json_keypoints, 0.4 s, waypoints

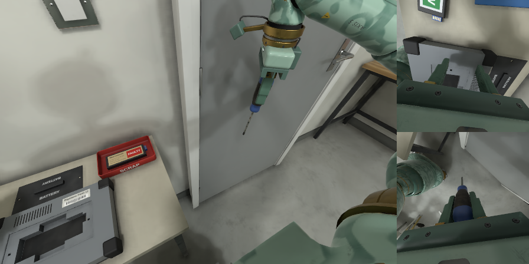R 404 -330 274, 1 1 -100, 78 -63 0, 29. L 429 367 77, 2 -1 -100, 100 -5 2, 58. Base. Camera 166 -36 504, 61 -31 -73, -45 -89 0
{"right": {"points": [402.5, -330.2, 394.1, 384.4, -314.0, 274.1, 422.6, -345.1, 274.2]}, "left": {"points": [426.8, 368.0, 197.0, 467.7, 364.8, 77.7, 390.2, 368.6, 76.3]}, "base": [0.0, 0.0, 0.000]}

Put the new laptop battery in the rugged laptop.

{"right": {"points": [402.5, -329.5, 394.8, 395.2, -323.3, 274.7, 411.2, -336.1, 274.8]}, "left": {"points": [376.7, 470.8, 195.7, 417.1, 470.1, 76.2, 339.6, 469.6, 75.2]}, "base": [0.0, -0.1, 0.000]}
